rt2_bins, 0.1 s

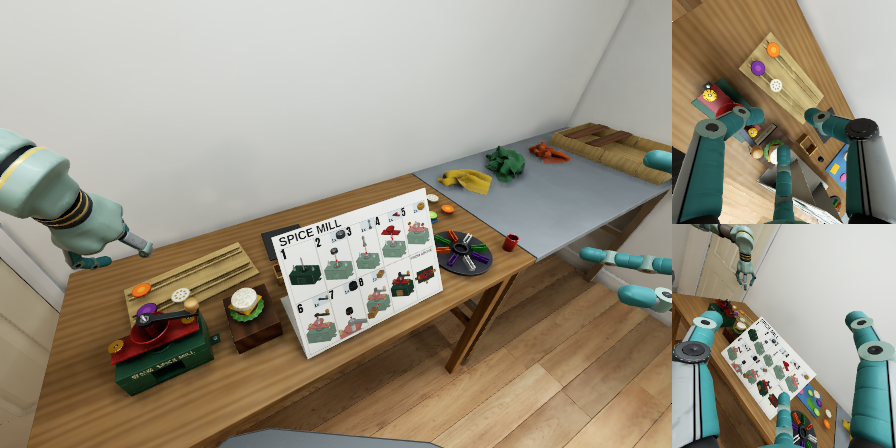R 362 -291 462, 44 90 -7, 90 -43 9, 142, tips 0 -82 147, 71 41 147, -71 41 147. L 457 421 307, 43 21 -88, 80 37 47, 54, tips 0 35 147, 30 -17 147, -30 -18 147. Base. Camera 110 5 669, 77 6 -63, 7 -100 0

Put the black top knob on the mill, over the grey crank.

0 128 128 128 128 128 128 0 128 128 128 128 128 128 128 128 128 128 128 128 128 128 128 158 128 128 128 128 128 128 128 128 128 128 133 122
